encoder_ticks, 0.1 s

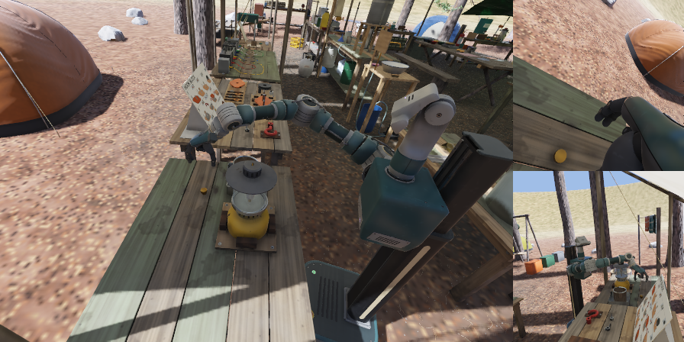R joints 109 17 -99 68 -101 69 -129, 699 4 913, 0 -1 -100, 100 6 0, 75, tips 15 1 124, 24 92 125, 7 92 125, -10 40 66, -22 39 59. Torso joints 481. Camera 329 628 1441, 19 -76 -62, -95 -30 8
3286,2244,919,2826,904,2833,579,75,15,1,124,24,92,125,7,92,125,-10,40,66,-22,39,59,481

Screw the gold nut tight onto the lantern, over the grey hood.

3246,2256,880,2867,863,2780,632,75,15,1,124,24,92,125,6,92,125,-10,40,65,-21,39,58,481
